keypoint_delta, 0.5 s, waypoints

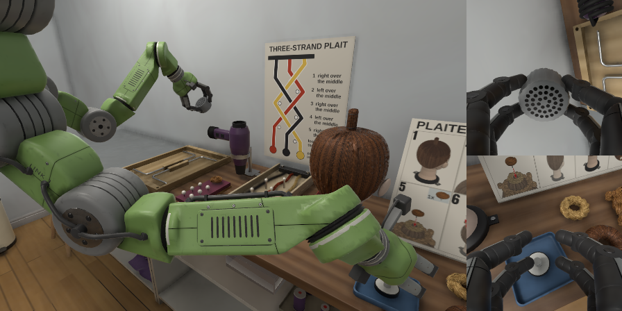R 279 347 354, 66 64 39, 51 0 -86, 26, tips 18 -21 147, 18 21 146, -18 21 146, -18 -21 146. L -131 162 1042, 48 74 47, -67 65 -35, 38, tips 19 27 146, 18 -28 146, -18 -27 146, -18 27 146. Base. Camera 419, -1 35 94, 100 4 0

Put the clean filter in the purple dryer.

R502527515505500492496500508t500505500i500495500m500495500r500506500 L500500500510490505490510495t499473489i504539483m504539483r504461482 B500500500
